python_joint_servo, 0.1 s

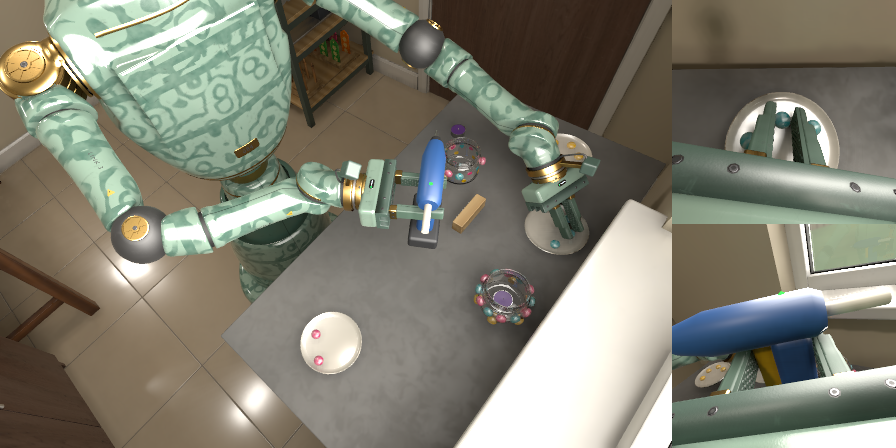R joints 73 6 -95 84 -23 -45 -65, 569 176 1035, 73 69 0, 69 -73 1, 50. L joints 53 33 -38 44 -134 40 -20, 698 421 829, 70 -4 -71, -6 -100 0, 18. Torso joints 342. Base. Camera 852 -113 1625, -50 19 -84, 57 81 -16
right.servo_j([1.270, 0.096, -1.654, 1.466, -0.393, -0.789, -1.129])
right.gripper.move(0.050)
left.servo_j([0.918, 0.580, -0.667, 0.769, -2.342, 0.698, -0.347])
left.gripper.move(0.018)
torso.move(0.342)
base.move(0.000, 0.000, 0.000)

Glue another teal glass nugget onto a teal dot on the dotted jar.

right.servo_j([1.270, 0.097, -1.653, 1.469, -0.392, -0.790, -1.129])
right.gripper.move(0.049)
left.servo_j([0.919, 0.645, -0.686, 0.918, -2.431, 0.817, -0.195])
left.gripper.move(0.015)
